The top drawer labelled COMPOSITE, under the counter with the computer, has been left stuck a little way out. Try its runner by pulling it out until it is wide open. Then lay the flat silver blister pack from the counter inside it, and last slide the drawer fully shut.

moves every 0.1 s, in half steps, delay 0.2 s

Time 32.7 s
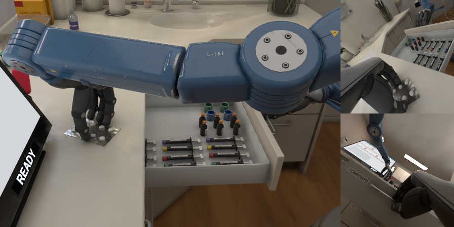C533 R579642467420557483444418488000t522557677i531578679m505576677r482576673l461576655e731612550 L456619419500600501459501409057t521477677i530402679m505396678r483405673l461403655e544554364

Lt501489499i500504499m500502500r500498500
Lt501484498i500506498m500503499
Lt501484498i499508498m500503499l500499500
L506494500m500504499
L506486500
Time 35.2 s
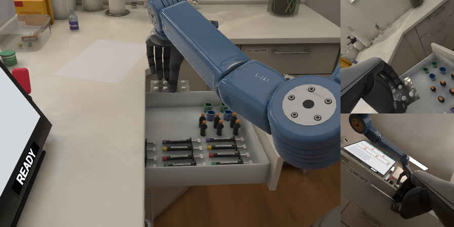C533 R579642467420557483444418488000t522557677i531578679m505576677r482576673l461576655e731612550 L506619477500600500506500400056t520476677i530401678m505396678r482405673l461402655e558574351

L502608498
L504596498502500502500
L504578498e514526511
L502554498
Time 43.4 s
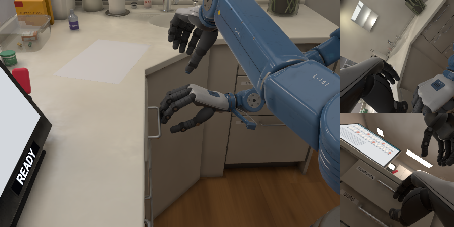C533 R501648462420557482444418489032t521540677i530593678m506593678r482594673l461597655e661597520 L516596472468592521503523403070t521479676i530388678m505388678r482388673l461385655e564561326

R476496499
R486498499m500503501
R490500500m499506503
hold
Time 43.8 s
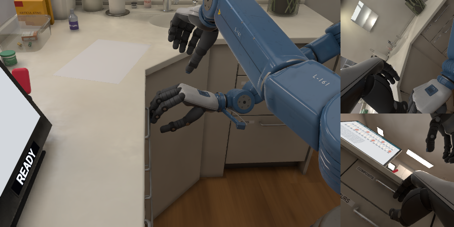C533 R495648461419556483445417488032t521540677i530593678m506592677r482593672l461597655e654593514 L516595472468592521503523403070t521479676i530388678m505388678r482388673l461385655e564561326

Rm499509504r500504501
Rm499510505r500505502 L502498500
Rm499511505
R510502502t500497500i500503500m498515505r500510502l500503500 L502498500
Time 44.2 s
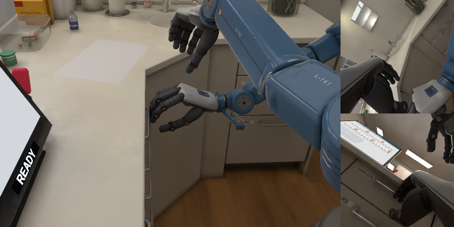C533 R494647461419556484446417489030t521540677i530593678m506589676r482591672l461597655e653592513 L516596472468592521503523403070t521479676i530388678m505388678r482388673l461385655e564561326

R536498503t500493500i500507500m498521504r500515502l500507500
R568492505t500490500i500509500m499521503r500516501l500510500
R600484502t500489500i500510500m500521500r500510499l500511500
R610484504i500507500m501502498r500503499
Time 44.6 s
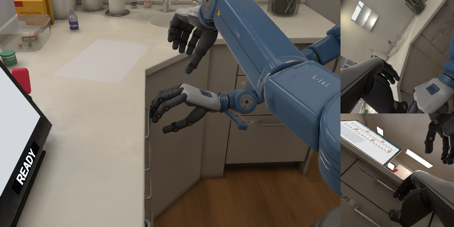C533 R498648462419557484444418488045t521535677i530598678m505605680r482603674l461602655e656595516 L516596472468592521503523403070t521479676i530388678m505388678r482388673l461385655e564562326

R594484504m501494498 L506496498
R560490502 L502498498
R528496499
hold
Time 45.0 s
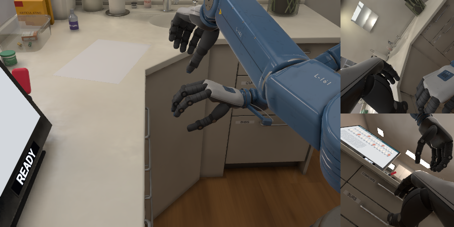C533 R517645463420557484444418488060t521526677i530607678m506609678r482608673l461611655e678607528 L517595472468592521503523403070t521479676i530388678m505388678r482388673l461385655e564561325

hold
L504496500
hold
hold
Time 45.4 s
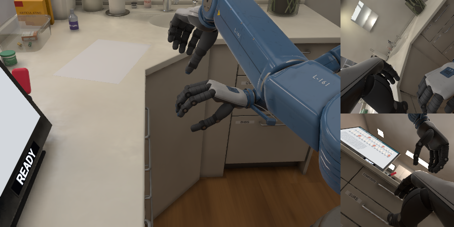C533 R518645463420557483444418488060t521526677i530607678m506608678r482608673l461611655e679607528 L516596472468592521503523403070t521479676i530388678m505388678r482388673l461385655e564561326

hold
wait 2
R504496498
hold
hold
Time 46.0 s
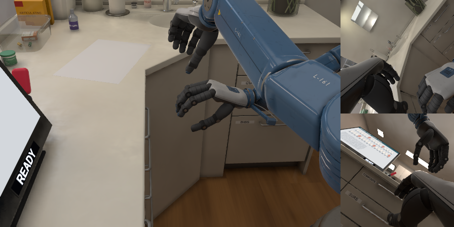C533 R518645463420557483444418488060t521526677i530607678m506608678r482608673l461611655e679607529 L516596472468592521503523403070t521479676i530388678m505388678r482388673l461385655e564561326

hold
hold
hold
hold
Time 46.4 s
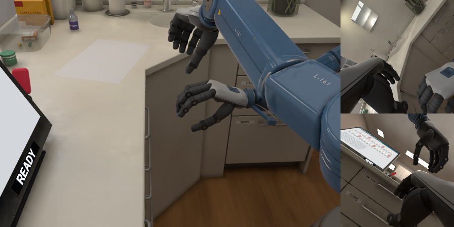C533 R518645463420557483444418488060t521526677i530607678m506608678r482608673l461611655e679607529 L516596472468592521503523403070t521479676i530388678m505388678r482388673l461385655e564561326

hold
hold
hold
hold
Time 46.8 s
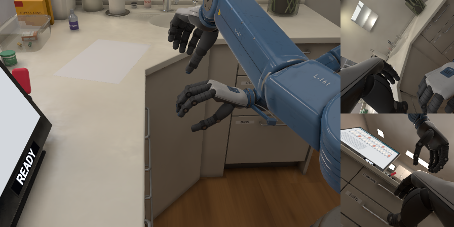C533 R518645463420557483444418488060t521526677i530607678m506608678r482608673l461611655e679607529 L516596472468592521503523403070t521479676i530388678m505388678r482388673l461385655e564561326

done
